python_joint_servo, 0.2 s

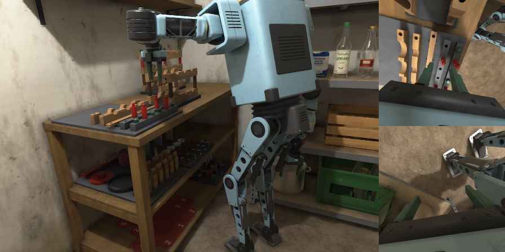R joints -5 15 -39 38 -156 5 -144, -26 -262 396, 6 14 -99, 30 94 15, 110. L joints 87 97 -69 134 93 -90 -24, 289 423 1030, 1 0 -100, -88 -47 -1, 41. Torso joints 481. Base. Camera -788 950 1172, 79 -52 -32, -56 -83 -4
right.servo_j([-0.080, 0.264, -0.677, 0.655, -2.728, 0.087, -2.521])
right.gripper.move(0.110)
left.servo_j([1.521, 1.690, -1.207, 2.336, 1.621, -1.564, -0.424])
left.gripper.move(0.041)
torso.move(0.481)
base.move(0.000, 0.000, 0.000)

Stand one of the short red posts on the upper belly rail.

right.servo_j([-0.086, 0.266, -0.663, 0.672, -2.738, 0.096, -2.523])
left.servo_j([1.520, 1.763, -1.338, 2.358, 1.545, -1.454, -0.472])
torso.move(0.480)
